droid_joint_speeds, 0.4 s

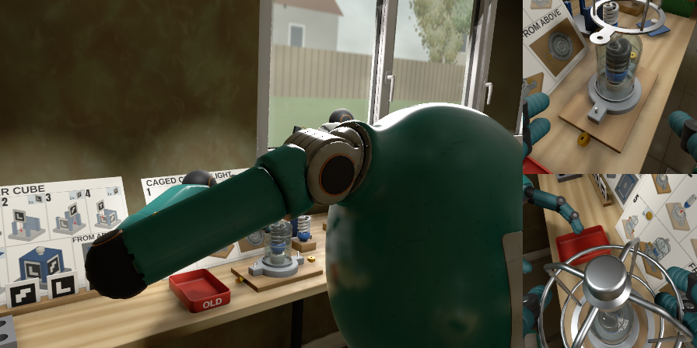R joints 58 31 -17 115 -108 90 -97, 454 -1 292, 20 71 -68, 96 -28 0, 90, tips 0 -58 146, 12 53 147, -12 46 147. L joints 17 67 -12 133 -98 47 -106, 389 156 192, 39 -72 -57, -88 -47 0, 99, tips 0 58 146, 12 -57 146, -12 -58 146. Torso joints 473. Base. Camera -456 650 512, 83 -53 -19, -53 -85 3

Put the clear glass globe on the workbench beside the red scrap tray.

[-0.37, 0.37, 0.45, 0.24, 0.34, 0.10, -0.16, 0.41, 0.000, 0.000, 0.000, 0.000, 0.000, 0.000, 0.000, 0.000, 0.000, 0.00, 0.00, 0.01, 0.00, 0.01, 0.00, -0.01, 0.22, 0.000, 0.000, 0.000, 0.000, 0.000, 0.000, 0.000, 0.000, 0.000, -0.001, 0.000, 0.000, 0.000]
